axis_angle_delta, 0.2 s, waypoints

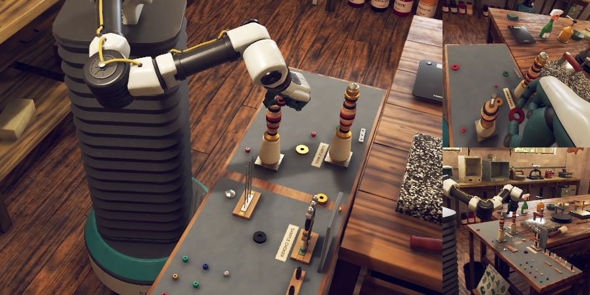R 418 -377 1099, -19 25 -95, 87 49 -5, 11, tips 18 29 106, 18 64 108, 7 44 63, -10 43 57, -22 41 52. Base. Camera 332 -1408 1895, -4 74 -67, 100 6 1

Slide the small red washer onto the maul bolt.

position: -0.2 2.6 1.8; rotation: 0.24 -0.24 0.94 7.7; gripper: 0.8; thumb: -0.1 0.1 -0.1; index: 0.0 -0.3 -0.1; middle: 0.0 0.0 0.1; ring: 0.1 -0.1 0.1; little: 0.0 0.0 0.0
base: 0.0 0.0 0.0
